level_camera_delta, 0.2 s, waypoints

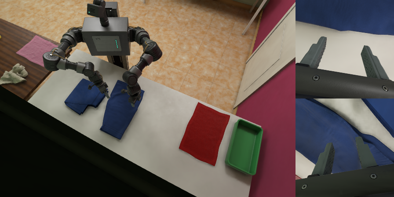R -326 1199 640, 31 90 -30, -41 41 81, 40. L -85 1136 551, 0 100 0, 44 0 90, 65. Base. Camera 1272, 1 89 45, 100 -1 0

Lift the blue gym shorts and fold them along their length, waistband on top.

R509495499513527505508 L500500500500499500500 B500500501
